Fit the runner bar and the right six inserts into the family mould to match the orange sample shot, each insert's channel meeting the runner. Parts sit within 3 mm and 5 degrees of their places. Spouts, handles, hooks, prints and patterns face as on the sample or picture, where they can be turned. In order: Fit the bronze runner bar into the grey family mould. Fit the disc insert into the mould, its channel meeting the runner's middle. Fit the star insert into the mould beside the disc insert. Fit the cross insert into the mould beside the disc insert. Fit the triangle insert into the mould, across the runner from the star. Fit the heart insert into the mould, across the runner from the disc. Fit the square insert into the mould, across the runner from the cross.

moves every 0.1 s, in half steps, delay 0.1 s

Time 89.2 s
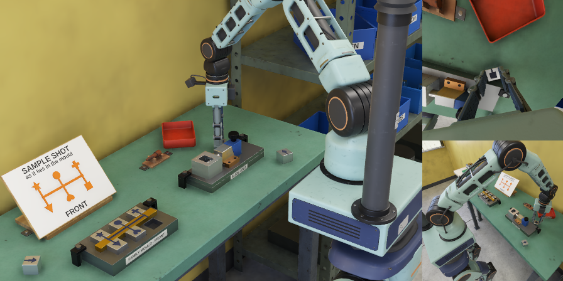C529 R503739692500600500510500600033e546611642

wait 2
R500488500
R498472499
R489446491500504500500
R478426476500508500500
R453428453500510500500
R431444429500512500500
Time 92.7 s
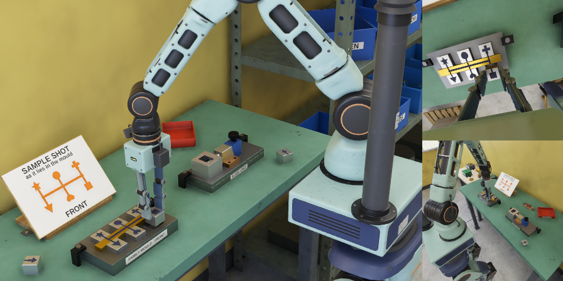C529 R462729587500600500562500579033e520593585

R492504504
R494504500500502500500
R499506502
R500508500
R500508500
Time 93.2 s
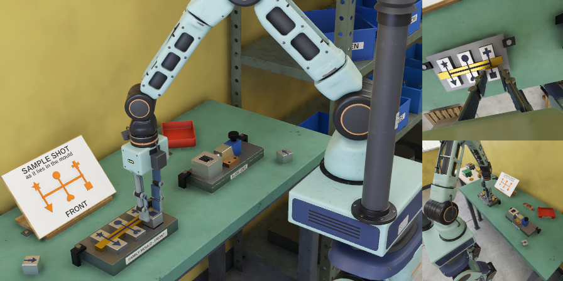C529 R461731587500600500563500578033e518595585

R500508500
R499510502
R499510502
R500508500
R498508499
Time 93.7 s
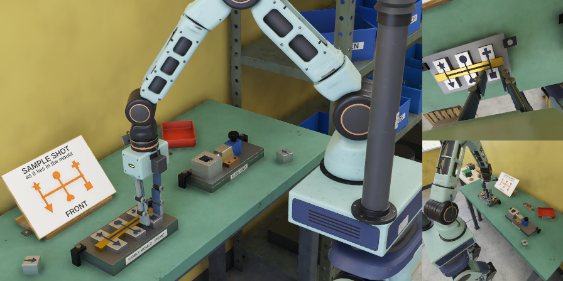C529 R461734587500600500563500578033e517596586

R500508500
R499506502
hold
hold
R500502500
R500502500500500500517
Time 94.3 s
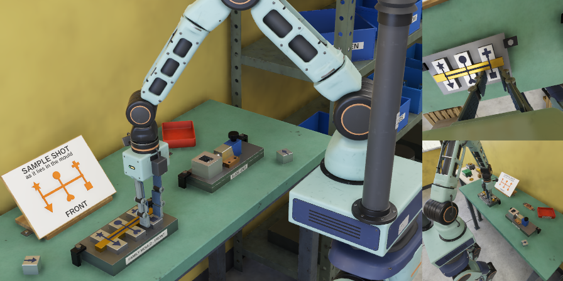C529 R461735587500600500562500578033e516597586

hold
R500500500
hold
hold
hold
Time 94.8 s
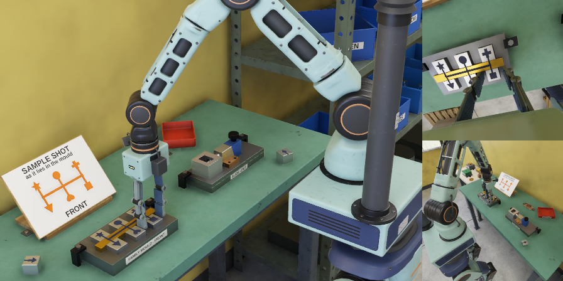C529 R461735587500600500562500578050e516597586

R500490500
R501474498
R506448500
R513426500500500500540
R531422497500500500540
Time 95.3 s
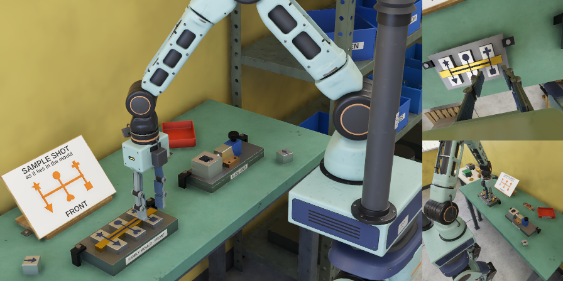C529 R462724587500600500562500578052e523591585

R545434493501500498540
R539456494501500498538
R525480498
R513494500498500499500
hold
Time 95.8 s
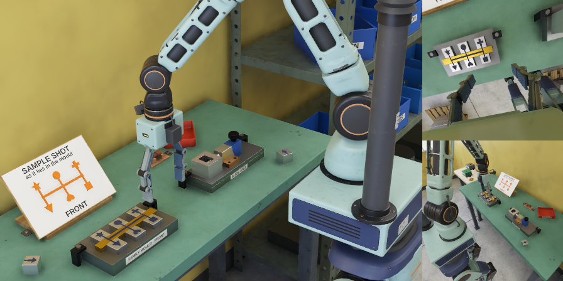C529 R471714586500600500562500578100e534583583

hold
hold
R500500500
hold
hold
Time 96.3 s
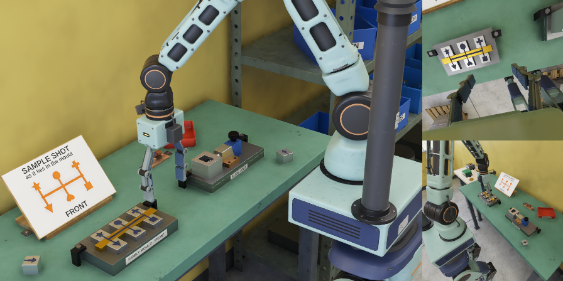C529 R471714586500600500562500578100e534583583

hold
hold
hold
hold
hold
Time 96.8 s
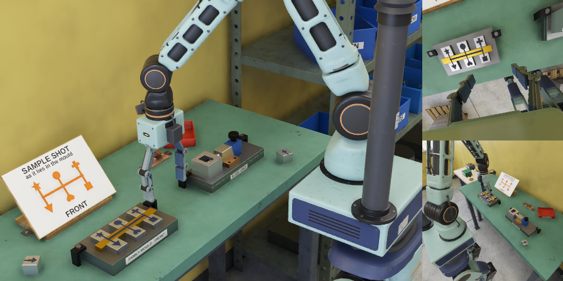C529 R471714586500600500562500578100e534583583

done
